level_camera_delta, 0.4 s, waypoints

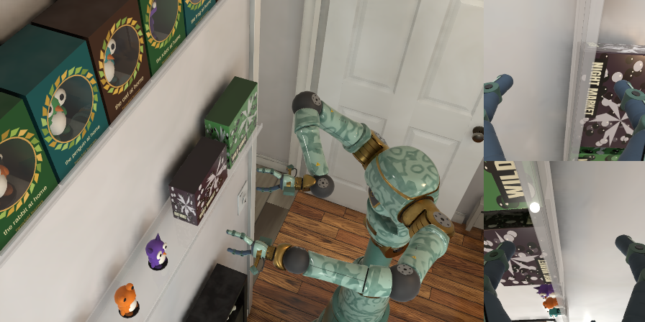R 48 1121 927, -99 0 13, 0 100 0, 70, tips 0 -40 97, 0 40 97. L -31 1120 724, -95 0 31, 0 -100 0, 70, tips 0 41 97, 0 -40 97. Camera 2722, 0 75 66, 100 0 0

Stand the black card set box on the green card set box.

R492405499500501500501t500499500i500500500 L492405501500499500499t500500500i500500500
